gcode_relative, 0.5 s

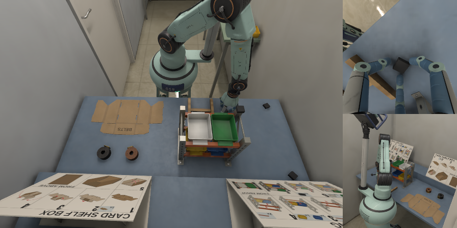R 203 322 20, 0 0 -100, 90 43 0, 47, tips 0 -30 147, 28 16 146, -28 16 146. Base. Camera 738 30 842, -52 -3 -86, -3 100 -2

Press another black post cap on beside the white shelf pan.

G91 G1 X0.2 Y0.6 Z-3.0 A0.0 B0.0 C0.0 S31.4
M100 (thumb) 0.0 8.0 0.0
M100 (index) -5.6 -3.0 0.0
M100 (middle) 4.4 -3.2 0.0
